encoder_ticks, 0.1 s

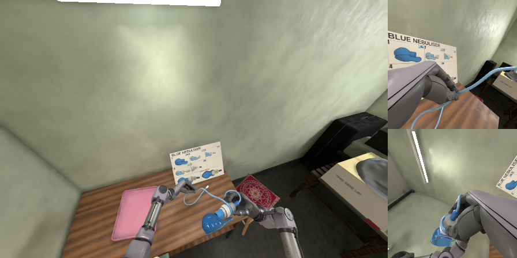R joints 16 15 76 131 -88 13, 455 -126 459, -54 70 46, 83 55 13, 27, tips 13 29 124, 23 71 125, 5 72 126, -12 43 56, -28 40 51. L joints 28 -2 51 69 -47 -20, 622 49 211, 2 -85 -53, -99 4 -10, 0, tips 15 -39 126, 21 -53 126, 5 -51 127, -11 -47 122, -28 -49 110. Torso joints 704. Base. Head 6 40. Camera 245 9 1028, 76 8 -64, 10 -99 0
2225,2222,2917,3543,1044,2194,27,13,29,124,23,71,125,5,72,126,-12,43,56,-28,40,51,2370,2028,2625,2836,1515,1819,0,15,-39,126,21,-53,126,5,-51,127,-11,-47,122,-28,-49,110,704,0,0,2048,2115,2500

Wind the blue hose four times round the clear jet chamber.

2270,2204,2922,3589,1115,2137,13,21,73,101,21,48,117,5,46,115,-12,43,56,-28,40,51,2375,2021,2635,2888,1498,1866,0,17,-59,118,20,-43,122,5,-43,123,-10,-47,122,-29,-49,110,704,0,0,2048,2114,2500
